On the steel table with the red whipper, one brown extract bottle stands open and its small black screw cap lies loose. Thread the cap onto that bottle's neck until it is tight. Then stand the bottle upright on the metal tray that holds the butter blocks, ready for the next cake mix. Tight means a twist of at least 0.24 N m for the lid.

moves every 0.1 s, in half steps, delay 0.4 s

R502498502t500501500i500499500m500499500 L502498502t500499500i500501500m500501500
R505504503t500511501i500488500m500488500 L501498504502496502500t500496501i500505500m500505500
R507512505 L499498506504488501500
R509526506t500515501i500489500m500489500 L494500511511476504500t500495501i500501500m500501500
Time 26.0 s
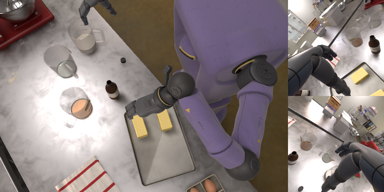C570 R456652380500600500404500472083t517489604i526592607m507592607e487639456 L494675301501600501596499527083t517511604i526408607m507408607e562663257

R514542510t500512500i500489500m500489500 L489502518516462507500t500490502i500504501m500502500
R518556511t500506501i500497500m500498500 L486504523518456511500t500499500i500502500
R521566513t501518499i500487499m500493500 L483508528519454513500i500502500
R521572513t500504500i500497500m500499500 L481514528519454515500
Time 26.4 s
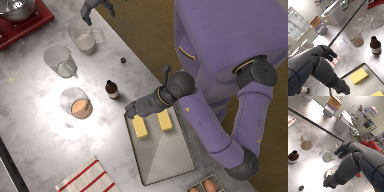C570 R457655380500600500404501472064t517501605i526580607m507580607e487640457 L493676303499600505593499537079t517507605i526412607m507412607e561663258

R521572513t501517497i500487498m500493499 L479516530519454517500e473490517
R523572512t500494500i500499500m500499500 L479520530517458517500e475488517
R523572512 L481522530514462520500e469504518
R520574511 L481528528514468520500e469514518
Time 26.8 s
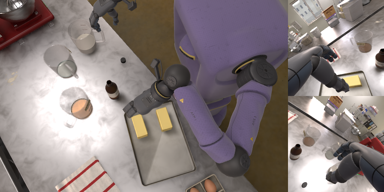C570 R461670382500600500404500472041t517515606i526572607m507572607e484647463 L488678308486598516575500566075t517505605i526414607m507414607e555664261

R518574509 L481530528514472522500e470526516
R520574509 L482530526512476522500e470536516
R520574511 L484532525510482523500
R518574511 L484534523510488523500
